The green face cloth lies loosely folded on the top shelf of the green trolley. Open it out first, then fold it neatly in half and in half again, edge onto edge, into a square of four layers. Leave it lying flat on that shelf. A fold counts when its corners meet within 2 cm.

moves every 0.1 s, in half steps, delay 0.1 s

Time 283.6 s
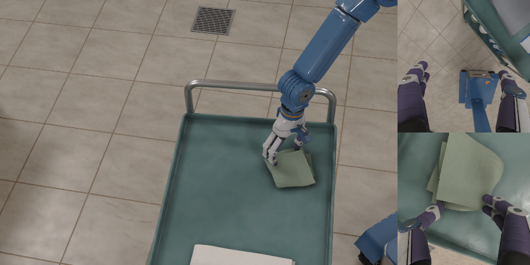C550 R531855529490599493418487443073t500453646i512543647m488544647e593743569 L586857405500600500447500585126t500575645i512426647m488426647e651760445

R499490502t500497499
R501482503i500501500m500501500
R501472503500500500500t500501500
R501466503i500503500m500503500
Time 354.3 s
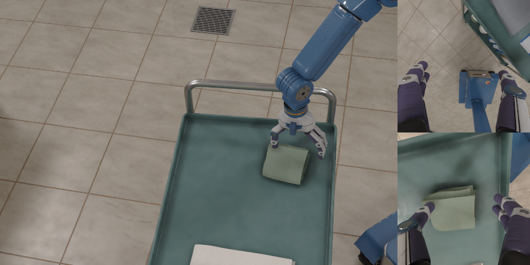C550 R540850530508600497594491468111t500435645i512563646m488563647e595742568 L586857405500600500447500585126t500575645i512426647m488426647e651760445

R496464505
R494462506
R495476507
hold
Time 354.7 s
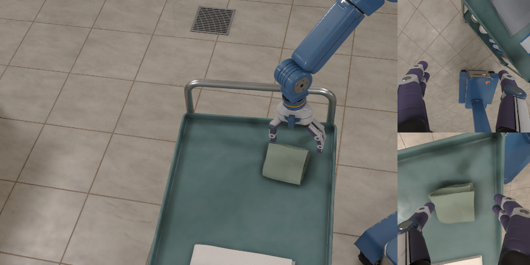C550 R539843530508600497594492468111t500435645i512563646m488563647e597740569 L586857405500600500447500585126t500575645i512426647m488426647e651760445

R501498503
hold
R504496501t500495500i500505500m500505500
R509480499t500493501i500511500m500511500
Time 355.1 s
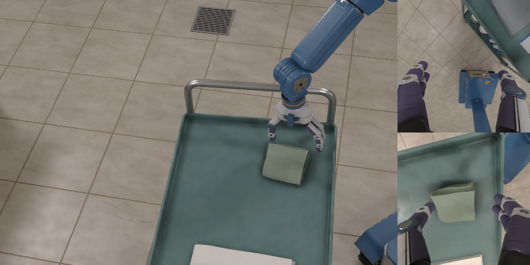C550 R538843530508600497594491468111t500435645i512563646m488563647e597740570 L586857405500600500447500585126t500575645i512426647m488426647e651760445

R512462496t500492501
R519444488t500494500
R528434482
R540434472
